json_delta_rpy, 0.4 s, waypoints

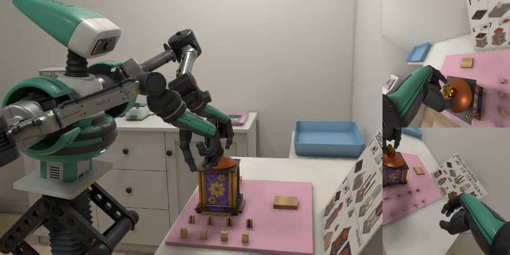R 465 -248 261, 0 1 -100, 86 51 1, 16, tips 15 31 125, 24 62 125, 6 63 126, -10 40 66, -22 39 60. L 441 91 205, 1 -2 -100, -74 -68 1, 28, tips 15 -17 125, 15 -77 125, 6 -43 74, -10 -40 66, -21 -39 59. Base. Camera 700 -1192 585, -25 94 -24, 97 25 -4

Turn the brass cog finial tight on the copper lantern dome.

{"right": {"position": {"x": -0.2, "y": 0.3, "z": -0.3}, "thumb": {"thumb_x": 0.0, "thumb_y": -0.2, "thumb_z": 0.0}, "middle": {"middle_x": 0.0, "middle_y": 0.1, "middle_z": 0.0}, "ring": {"ring_x": -0.1, "ring_y": 0.0, "ring_z": -0.4}, "little": {"little_x": 0.2, "little_y": 0.0, "little_z": 0.1}}, "left": {"position": {"x": -2.3, "y": 0.0, "z": -1.5}, "rotation": {"roll": 0.9, "pitch": 0.3, "yaw": 33.7}, "thumb": {"thumb_x": 0.1, "thumb_y": -0.3, "thumb_z": 0.0}, "middle": {"middle_x": -0.1, "middle_y": -0.3, "middle_z": -1.4}, "ring": {"ring_x": 0.0, "ring_y": -0.1, "ring_z": 0.1}, "little": {"little_x": -0.1, "little_y": -0.8, "little_z": -1.0}}, "base": {"forward": 0.2, "left": -0.1, "turn_left": 0.0}}
